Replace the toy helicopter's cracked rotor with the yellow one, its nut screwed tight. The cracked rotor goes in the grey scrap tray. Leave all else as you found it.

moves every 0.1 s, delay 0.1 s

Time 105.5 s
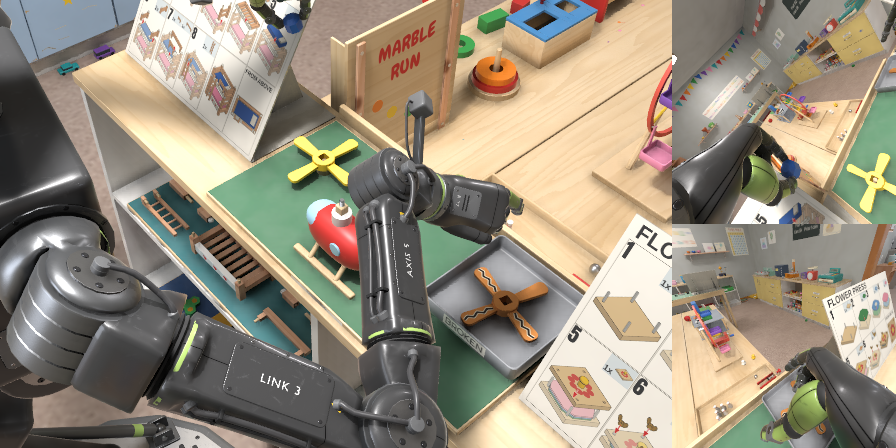C547 R543701455518576563596500472058t515497625i515596625m507543574r490541566l479539559e513684357 L483678527528594520406531484013t514473624i515435626m506455563r490457556l478459551e374640536

R463499541500495500500e498507541
R463499540501495500500e495506541
R463498540501496500500e493504542
R463499540500496500500e491503543
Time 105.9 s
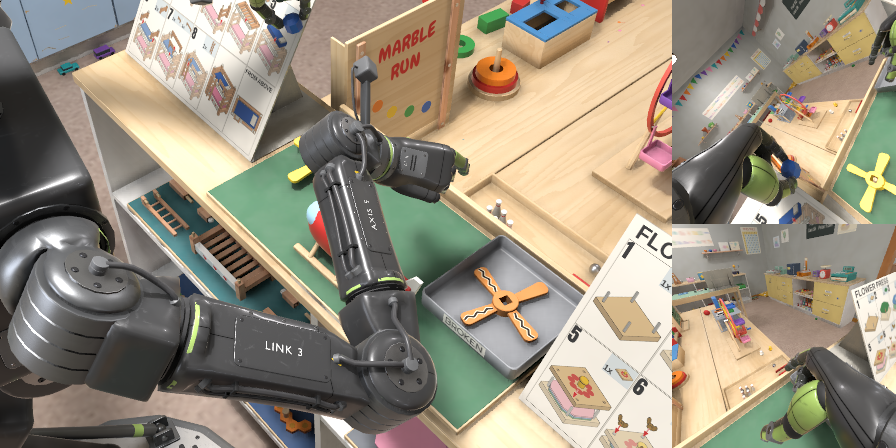C547 R527701473514575564598500478058t515497625i515596625m507543574r490540566l479539560e511687374 L483678527528594520406531484013t514473624i515435626m506455563r490457556l478459551e374640536

R463499540500496500500e489502543
R463499540500495500500e486500542
R463499540500495500500e484499541
R464499539501496500500e482498541
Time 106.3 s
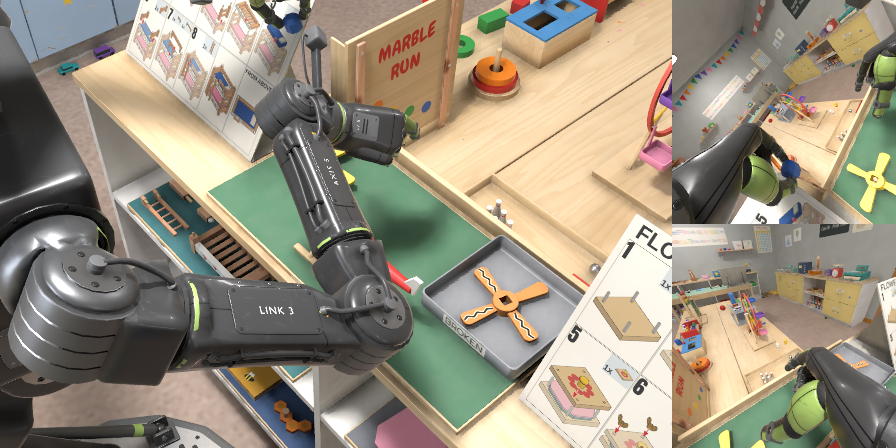C547 R513701489510576564599500484058t515497625i515596625m507543574r490540566l479539560e505687393 L483678527528594520406531484013t514473624i515435626m506455563r490457556l478459551e374640536

R464502539501496500500e481496539
R464506538500495500500e484487537
R468518533500496499500e489482530
R475531525500497500500e491485523
